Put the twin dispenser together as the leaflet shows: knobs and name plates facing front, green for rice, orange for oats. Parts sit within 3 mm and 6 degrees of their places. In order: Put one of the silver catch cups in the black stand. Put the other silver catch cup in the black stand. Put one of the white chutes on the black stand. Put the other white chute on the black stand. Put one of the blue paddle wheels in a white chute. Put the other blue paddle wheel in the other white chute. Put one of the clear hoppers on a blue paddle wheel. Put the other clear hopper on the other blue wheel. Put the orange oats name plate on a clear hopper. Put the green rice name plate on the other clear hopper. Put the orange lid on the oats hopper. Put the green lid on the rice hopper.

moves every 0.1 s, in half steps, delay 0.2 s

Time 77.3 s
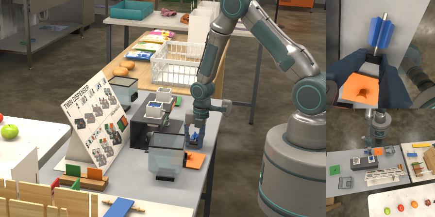C523 R546720684501600500597499476034e569566663

R500458498500506500500
R499436502500530500500
R498426507500558500500
R495422516500582500500
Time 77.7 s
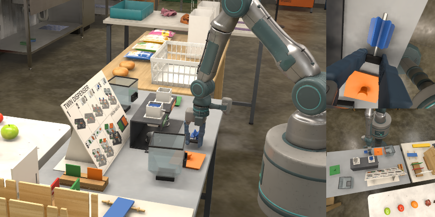C523 R546715684501600500596500473034e573561660

R492426524500596500500
R487436531498602501500
R486444534499604501500
R486452534500604500500
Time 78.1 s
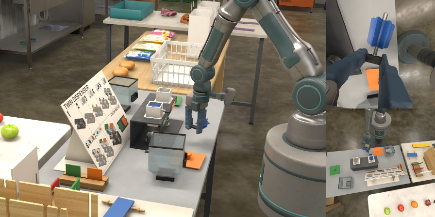C523 R544699689501600500558500419034e580553656

R487454534500604500500
R487458534500604500500
R488460533500604500500
R488462534500604500500
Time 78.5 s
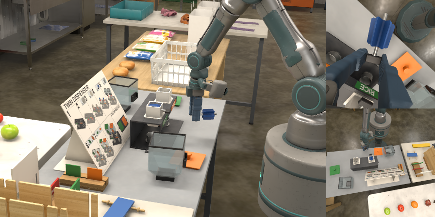C523 R541691696501600500498500400034e583551656

R487462533502604501500
R486462534501604502500
R486464534501602502500
R486466535502602501500
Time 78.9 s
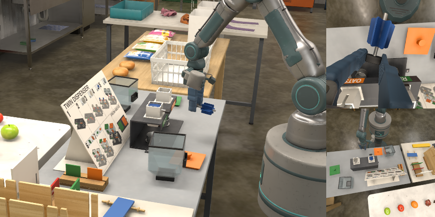C523 R538684703501600500432501427034e584550657

R486468536502604501500
R484466537502604501500
R485468538500604500500
R485468538500604500500
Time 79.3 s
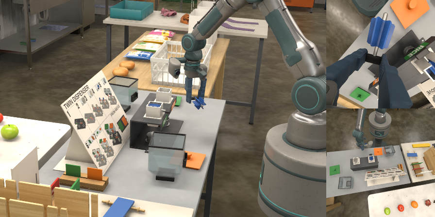C523 R535677712501600499400501500034e585551659

R484470540502604500500
R481470543503604501500
R481472547503604501500
R479478553501604501500
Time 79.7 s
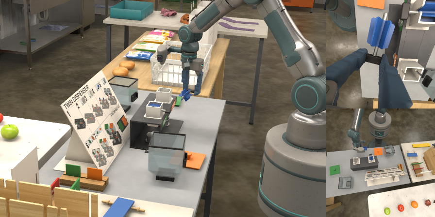C523 R532672719501600499419502559034e584553662

R478484558503602500500
R476500559502598501500
R476512558502588501500
R484526543502568500500
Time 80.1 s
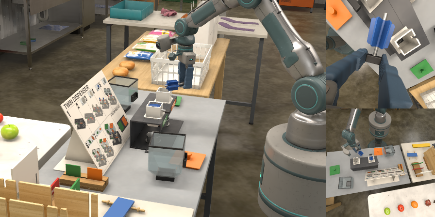C523 R527669732500600498487502599034e582560668

R492530525502546500500
R497520507502524500500
hold
hold
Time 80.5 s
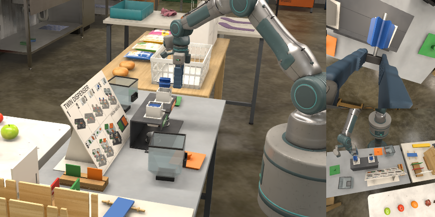C523 R524674738500600498522501597034e579567673

hold
hold
R501500498
R501504498
R501508498502500500500
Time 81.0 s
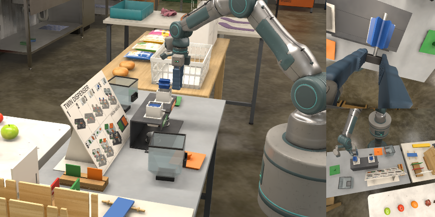C523 R524674739500600499523501597034e579567673

R501510496
R501510496
R502508498
R502508498
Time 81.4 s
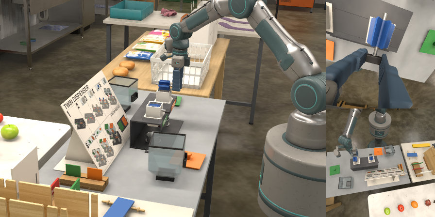C523 R524677738501600500523500597034e578568674

R502508498
R502508498
R502508498
R502508498
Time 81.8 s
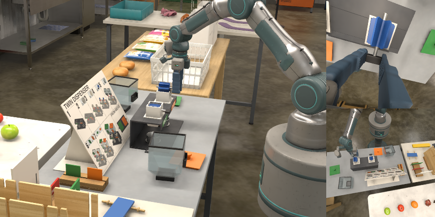C523 R524679738501600500523500597034e578569674

R502508498
R502508498
R501510496
R501510496
